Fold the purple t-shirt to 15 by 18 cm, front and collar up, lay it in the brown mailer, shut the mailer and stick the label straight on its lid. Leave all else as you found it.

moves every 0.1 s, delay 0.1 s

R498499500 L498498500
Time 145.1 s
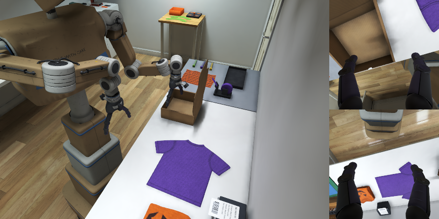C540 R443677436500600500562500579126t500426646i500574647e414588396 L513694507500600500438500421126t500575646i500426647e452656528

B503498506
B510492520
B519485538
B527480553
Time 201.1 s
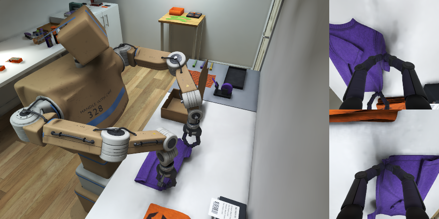C540 R500726383500600500408500540000t500494647i500510646e456631364 L532715434500600500592500460000t500507646i500491647e511621478

hold
hold
R498498500 L495496502499500500500
L493494503
R497497501 L492492504
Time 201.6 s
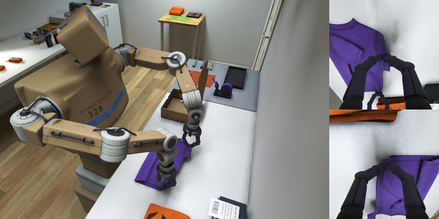C540 R500726383500600500408500540000t500494647i500510646e456631364 L532715434500600500592500460000t500507646i500491647e512620479

R496497501 L491492504
R496497501 L490493504
R497497500 L489493505
R497497501 L488494505
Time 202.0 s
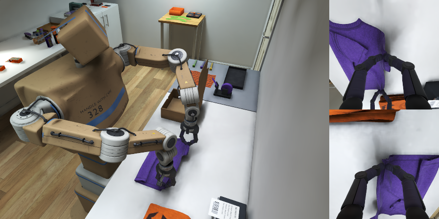C540 R500726384500600500408500540000t500494647i500510646e456631363 L528712436500600499592500460000t500507646i500491647e513618482

R496497501 L488495506
R495498501 L487495506
R495498501 L486495505
R495498501 L485496505
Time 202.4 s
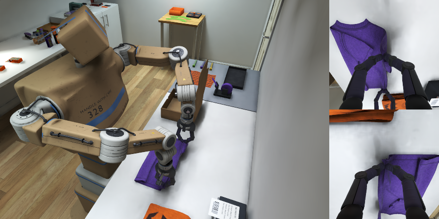C540 R499725384500600500408500540000t500494647i500510646e456630362 L524711438500600499592500460000t500507646i500491647e514617486

R495497501 L485497506
R495498501 L484499506
R494499501 L483501507
R494499501 L483504507
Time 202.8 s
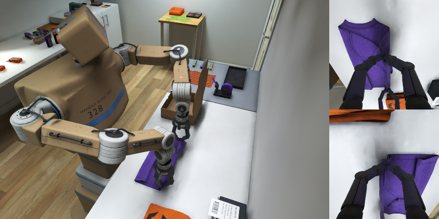C540 R498725385500600500408500540000t500494647i500510646e456630361 L518710440500600499592500460000t500507646i500491647e515617489

R495499501 L483506506
R496500501 L484508506
R496500501 L484509506
R495500501 L485509506
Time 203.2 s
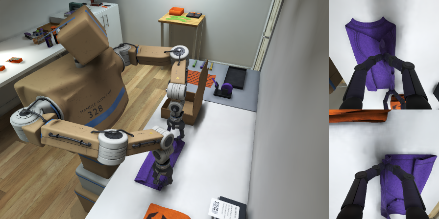C540 R496725385500600500408500540000t500494647i500510646e455630360 L511713443500600499592500460000t500507646i500491647e515619490

R495500501 L486509505
R496501501 L487511505
R496501501 L488512504
R496501501 L490511504
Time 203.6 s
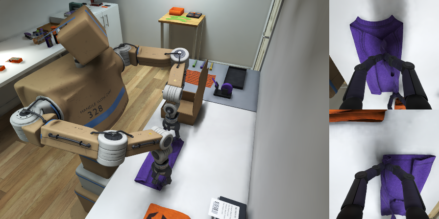C540 R495726386500600500408500540000t500494647i500510646e455631360 L506717445500600500592500460000t500507646i500491647e515622491

R496501501 L491510503
R497501501 L492509503
R497501500 L493508502
R498501500 L495507502
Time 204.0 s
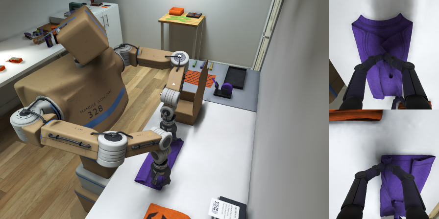C540 R494727386500600500408500540000t500494647i500510646e455631359 L503722446500600500592500460000t500507646i500491647e515626491

R498502500 L496506502
R498502500500500499500 L496506501
R497501500 L497504500
L498502500
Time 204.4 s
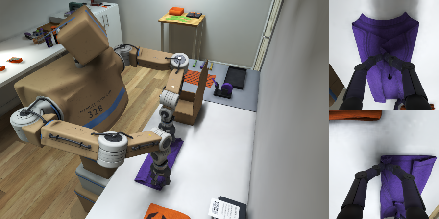C540 R494728386500600500408500540000t500494647i500510646e455632359 L501726447500600500592500460000t500507646i500491647e515629491

hold
hold
R499499500
hold
hold
